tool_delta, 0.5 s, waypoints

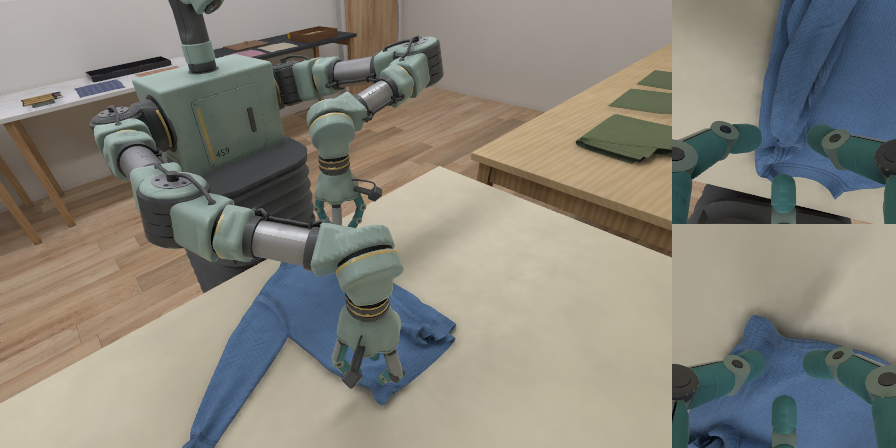R 13 544 344, 0 100 1, -67 -1 74, 31, tips 0 -23 147, 20 12 147, -20 12 147. L -29 489 645, 0 100 0, -6 0 -100, 36, tips 0 26 147, 23 -13 146, -23 -13 147. Base. Camera 601, -5 59 80, 100 8 0

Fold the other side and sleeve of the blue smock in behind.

R497490509501501502501t500501499i500501500m500500500 L487501503500500503499t500500500i500500500m500500500 B500500500
